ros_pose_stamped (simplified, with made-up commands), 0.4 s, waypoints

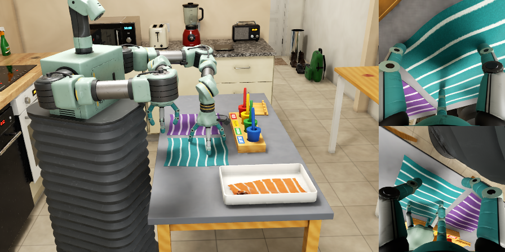R 270 126 119, 0 0 -100, -38 92 0, 88, tips 0 -52 146, 45 26 147, -45 26 146. L 428 213 19, 0 0 -100, 38 -92 0, 142, tips 0 82 147, 72 -41 146, -71 -41 146. Base. Camera 907 -1142 739, -35 84 -41, 93 37 -3
right_pose: {position: {x: 0.2697, y: 0.1256, z: 0.1193}, orientation: {x: -0.196, y: 0.981, z: 0.000, w: 0.001}}
right_gripper: {position: 0.0877}
right_thumb: {thumb_x: 0.0000, thumb_y: -0.0520, thumb_z: 0.1465}
right_index: {index_x: 0.0450, index_y: 0.0259, index_z: 0.1467}
right_middle: {middle_x: -0.0448, middle_y: 0.0256, middle_z: 0.1463}
left_pose: {position: {x: 0.4277, y: 0.2130, z: 0.0187}, orientation: {x: 0.981, y: 0.196, z: 0.000, w: 0.001}}
left_gripper: {position: 0.1421}
left_thumb: {thumb_x: 0.0000, thumb_y: 0.0823, thumb_z: 0.1469}
left_index: {index_x: 0.0717, index_y: -0.0408, index_z: 0.1463}
left_middle: {middle_x: -0.0712, middle_y: -0.0410, middle_z: 0.1463}
base: {forward: 0.0000, left: 0.0000, turn_left: 0.000}

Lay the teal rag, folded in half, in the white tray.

right_pose: {position: {x: 0.2702, y: 0.1257, z: 0.1192}, orientation: {x: -0.195, y: 0.981, z: 0.000, w: 0.001}}
right_gripper: {position: 0.0883}
right_thumb: {thumb_x: 0.0000, thumb_y: -0.0522, thumb_z: 0.1465}
right_index: {index_x: 0.0454, index_y: 0.0261, index_z: 0.1467}
right_middle: {middle_x: -0.0452, middle_y: 0.0258, middle_z: 0.1463}
left_pose: {position: {x: 0.4284, y: 0.2132, z: 0.0139}, orientation: {x: 0.981, y: 0.196, z: 0.000, w: 0.001}}
left_index: {index_x: 0.0713, index_y: -0.0408, index_z: 0.1464}
left_middle: {middle_x: -0.0703, middle_y: -0.0403, middle_z: 0.1465}
base: {forward: -0.0001, left: 0.0002, turn_left: 0.000}
